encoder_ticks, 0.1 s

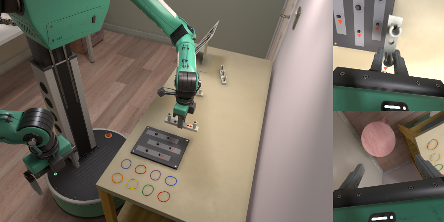R joints 50 68 -71 118 69 -81 49, 458 -353 976, 0 0 -100, 0 100 0, 110. L joints 41 29 -60 96 48 -94 72, 547 136 889, 0 0 -100, -31 95 0, 22. Torso joints 791. Base. Camera 941 -489 1632, -44 58 -68, 77 64 5
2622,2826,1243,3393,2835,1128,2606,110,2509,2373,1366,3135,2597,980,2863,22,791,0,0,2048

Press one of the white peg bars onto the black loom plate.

2622,2826,1243,3392,2835,1129,2606,110,2526,2307,1336,3107,2579,971,2899,12,792,0,0,2048
